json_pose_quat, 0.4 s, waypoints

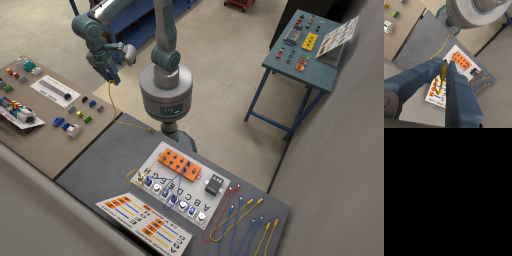R 266 -260 549, 2 16 -99, 36 92 16, 12. Base. Camera 1019 -147 1254, -52 18 -84, 25 97 5
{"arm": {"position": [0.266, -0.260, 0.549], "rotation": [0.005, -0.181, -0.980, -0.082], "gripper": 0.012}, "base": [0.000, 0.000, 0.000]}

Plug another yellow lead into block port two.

{"arm": {"position": [0.268, -0.260, 0.635], "rotation": [-0.084, -0.151, -0.984, -0.029], "gripper": 0.000}}
